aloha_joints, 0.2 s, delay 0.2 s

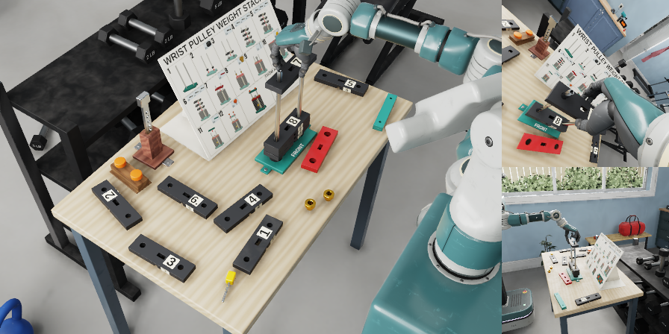R joints 71 78 -70 84 76 -54 6, 577 -496 273, 2 -11 -99, 100 0 2, 40, tips 14 18 124, 24 73 126, 6 73 126, -10 43 56, -22 42 51. Torso joints 727. Base. Camera 52 427 1108, 38 -55 -75, -82 -57 0
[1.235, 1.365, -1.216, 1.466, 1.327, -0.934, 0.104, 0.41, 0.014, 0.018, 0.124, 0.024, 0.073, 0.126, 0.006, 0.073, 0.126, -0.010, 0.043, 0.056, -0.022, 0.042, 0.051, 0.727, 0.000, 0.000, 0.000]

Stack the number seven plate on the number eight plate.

[1.130, 1.331, -1.320, 1.414, 1.300, -0.729, 0.140, 0.26, 0.018, 0.053, 0.114, 0.021, 0.055, 0.120, 0.005, 0.056, 0.119, -0.010, 0.043, 0.056, -0.022, 0.041, 0.051, 0.727, 0.000, 0.000, 0.000]
